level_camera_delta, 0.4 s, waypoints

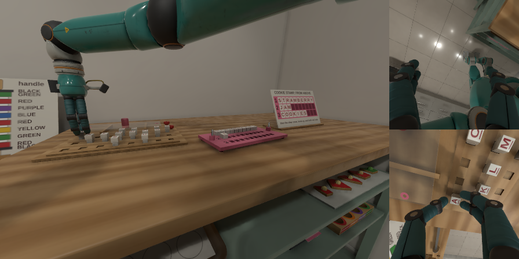R -336 90 378, -1 100 0, 59 1 -81, 22, tips 0 -20 146, 12 19 146, -12 19 147. L -368 -124 -198, 0 100 0, 70 0 72, 126, tips 0 75 145, 12 -74 147, -12 -74 147. Base. Head -46 14. Camera 134, 0 24 97, 100 0 0

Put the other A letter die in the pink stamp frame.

R500502500500500500478t500507498i500495499m500493499
